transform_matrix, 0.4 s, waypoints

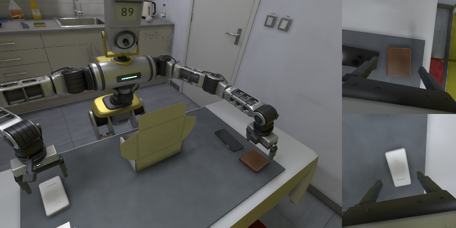R 360 -401 846, 0 0 -100, 9 -100 0, 94. L 625 370 850, 4 34 -94, 99 -12 0, 110. Base. Camera 855 -298 1412, -64 48 -59, 55 83 8
right matrix: 0.996 0.092 -0.002 0.360 0.092 -0.996 -0.002 -0.401 -0.002 0.002 -1.000 0.846; gripper: 0.094
left matrix: 0.117 0.992 0.040 0.625 0.932 -0.124 0.340 0.370 0.342 -0.003 -0.940 0.850; gripper: 0.110
base: 0.000 0.000 0.000

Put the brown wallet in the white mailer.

left matrix: 0.057 0.998 0.034 0.632 0.865 -0.066 0.498 0.375 0.499 0.001 -0.867 0.777
